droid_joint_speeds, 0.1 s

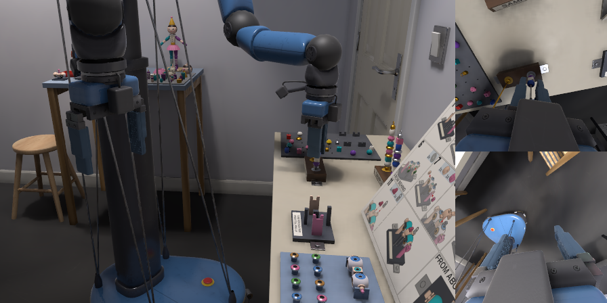R joints 34 2 113 0 -114 -34, 373 -410 167, 0 0 -100, 0 -100 0, 94. L joints -21 18 73 0 -91 26, 516 46 69, 0 0 -100, 9 -100 0, 22. Torso joints 842. Base. Camera 887 -777 403, -57 74 -36, 80 61 -1

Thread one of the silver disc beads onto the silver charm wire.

[0.00, 0.00, 0.00, 0.00, 0.00, 0.00, 0.00, 0.00, -0.01, 0.46, 0.00, -0.44, 0.00, 0.76, 0.000, 0.000, 0.000, 0.00]
